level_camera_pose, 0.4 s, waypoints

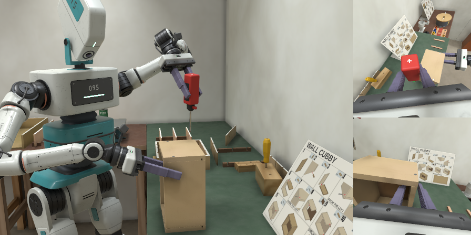R -8 380 1034, 93 34 12, 13 0 -99, 40. L 55 162 1249, 39 76 -52, -81 2 -59, 42. Base. Camera 577, 0 20 98, 100 2 0
R498595509593534512513500401040 L514541562539576448419502441042 B500500500

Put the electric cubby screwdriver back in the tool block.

R483589506593534512512500401040 L539551572555576465441506420032
